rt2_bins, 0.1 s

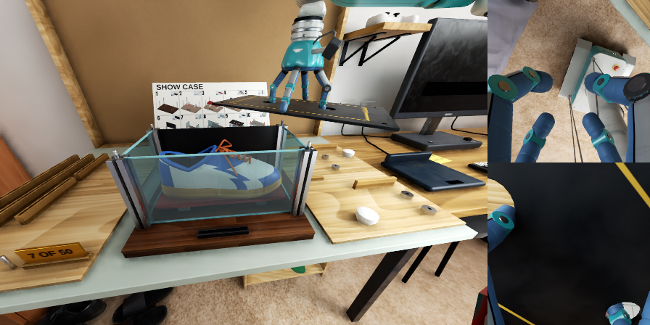R 436 -372 226, 0 0 -100, 89 45 0, 99, tips 0 -58 123, 95 0 110, 0 55 123, -94 0 110. L 366 333 260, 1 0 -100, 89 -45 1, 40, tips 0 26 123, 26 0 123, 0 -27 124, -26 0 123. Base. Head -32 29. Camera 154 -48 297, 74 -46 -48, -53 -85 0

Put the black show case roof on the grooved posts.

0 130 144 128 128 128 141 85 128 128 128 128 128 128 128 128 128 128 128 128 128 128 128 128 128 128 174 128 128 128 128 128 128 128 128 128 128 128 128 128 128 128 128 128
